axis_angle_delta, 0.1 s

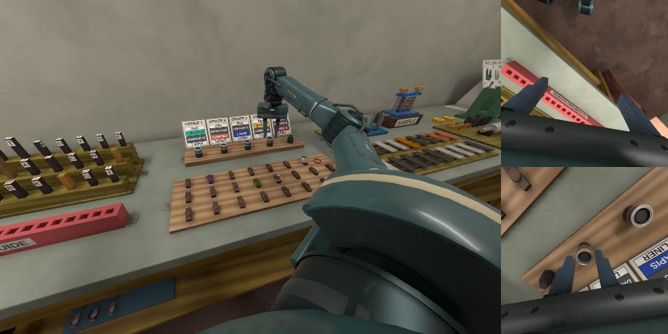R 457 -589 49, 0 0 -100, 83 56 0, 32. L 427 196 207, 0 0 -100, 0 100 0, 110. Base. Head -48 35. Camera 89 -65 333, 55 -60 -57, -74 -67 0

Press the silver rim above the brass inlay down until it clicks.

right position: 0.0 0.0 0.1; rotation: -0.94 0.18 0.28 0.1
base: 0.0 0.0 0.0
